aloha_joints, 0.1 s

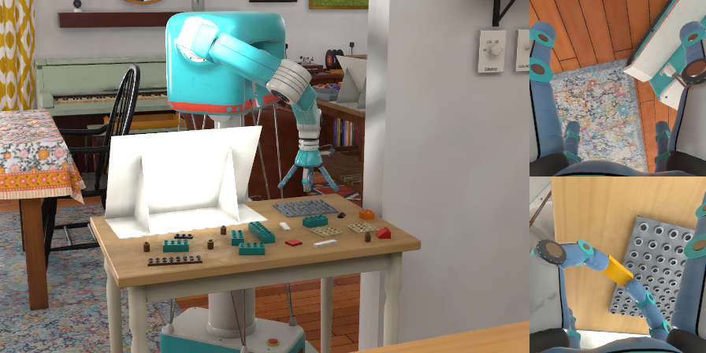R joints 70 23 -103 104 -117 64 3, 299 -67 782, -1 -1 -100, 17 -99 0, 26, tips 0 -20 112, 87 0 116, 0 19 111, -86 0 117. L joints -39 6 3 48 62 -14 98, -131 349 477, 7 -3 -100, 97 -22 8, 126, tips 0 73 123, 73 0 123, 0 -73 123, -73 0 123. Torso joints 512. Base. Camera 1048 -2121 1339, -39 89 -23, 92 40 0
[-0.679, 0.107, 0.048, 0.842, 1.075, -0.251, 1.709, 1.00, 0.000, 0.073, 0.123, 0.073, 0.000, 0.123, 0.000, -0.073, 0.123, -0.073, 0.000, 0.123, 1.229, 0.410, -1.804, 1.815, -2.043, 1.118, 0.057, 0.21, 0.000, -0.020, 0.112, 0.087, 0.000, 0.116, 0.000, 0.019, 0.111, -0.086, 0.000, 0.117, 0.512, 0.000, 0.000, 0.000]

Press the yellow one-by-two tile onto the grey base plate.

[-0.679, 0.107, 0.048, 0.842, 1.076, -0.250, 1.709, 1.00, 0.000, 0.073, 0.123, 0.073, 0.000, 0.123, 0.000, -0.073, 0.123, -0.073, 0.000, 0.123, 1.207, 0.459, -1.791, 1.835, -2.056, 1.123, 0.182, 0.09, 0.000, -0.016, 0.109, 0.088, 0.000, 0.115, 0.000, 0.014, 0.108, -0.086, 0.000, 0.117, 0.512, 0.000, 0.000, 0.000]
